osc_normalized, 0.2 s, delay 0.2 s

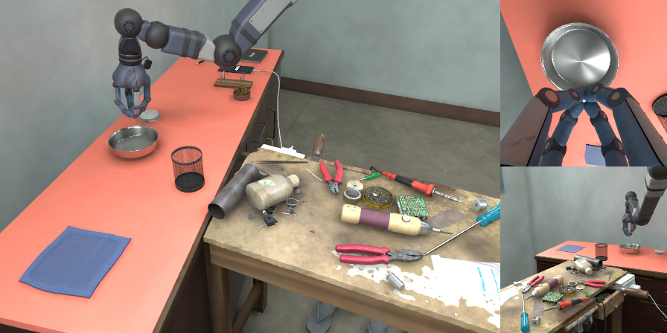R 326 -401 132, 8 -10 -99, 61 79 -3, 2, tips 0 -9 147, 10 0 146, 1 9 146, -9 0 146. Base. Camera 1117 302 667, -74 -32 -59, -39 92 0

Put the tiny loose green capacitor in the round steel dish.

[-0.012, -0.036, -0.245, 0.039, 0.038, -0.026, 1.00, 0.000, 0.000, 0.000, 0.000, 0.000, 0.000, 0.000, 0.000, 0.000, 0.000, 0.000, 0.000, 0.000, 0.000, 0.000]
